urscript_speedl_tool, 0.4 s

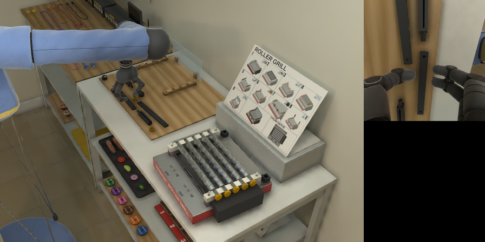R -259 1223 1690, 0 100 0, -85 0 -52, 34, tips 0 -30 159, 15 26 160, -15 27 160. Base. Camera 2160, 0 63 78, 100 0 0

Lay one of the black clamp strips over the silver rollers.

speedl(in_tool([-0.029, 0.002, 0.010, -0.02, 0.00, -0.02]), a=5)
rq_move(199)
set_thumb([0.000, 0.000, 0.000])
set_index([0.000, 0.000, 0.000])
set_middle([0.000, 0.000, 0.000])
set_base([0.000, 0.000, 0.000])
